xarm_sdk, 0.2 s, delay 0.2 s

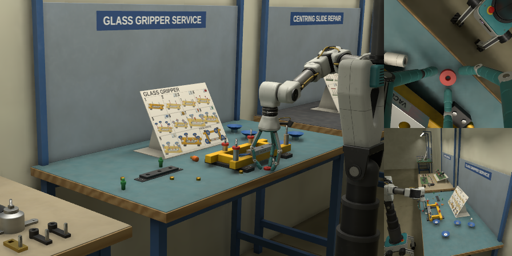R 417 -77 13, 0 0 -100, -25 97 0, 41, tips 0 -27 200, 23 13 199, -23 13 200. Base. Camera -729 1733 618, 63 -75 -21, -76 -65 2
arm.set_servo_cartesian([417.5, -76.8, 13.2, -179.9, -0.2, -165.5])
arm.set_gripper_position(197)
arm.move_thumb(0.0, -26.5, 199.6)
arm.move_index(23.2, 13.3, 199.1)
arm.move_middle(-23.1, 13.4, 199.6)
base.move(0.0, 0.0, 0.0)

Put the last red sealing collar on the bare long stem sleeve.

arm.set_servo_cartesian([417.6, -76.7, 11.3, -179.8, 0.0, -165.5])
arm.set_gripper_position(152)
arm.move_thumb(0.0, -21.3, 199.6)
arm.move_index(19.2, 11.3, 199.1)
arm.move_middle(-19.0, 10.3, 199.5)
base.move(0.0, -0.1, 0.0)
